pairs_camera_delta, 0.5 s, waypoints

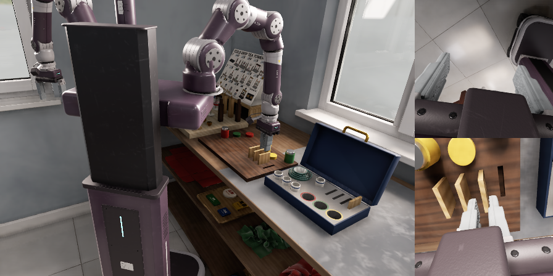R 248 38 1226, -2 91 42, 49 38 -79, 17. L -673 -178 1250, -3 91 42, 97 12 -19, 94. Base. Camera 645, 3 -91 -42

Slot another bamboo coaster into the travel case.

R: position x=+0 y=+38 z=+18 rotation rx=+0.0 ry=+0.0 rz=+0.0 | L: position x=+0 y=+0 z=+0 | base forward=+0 left=+0 turn_left=+0.0
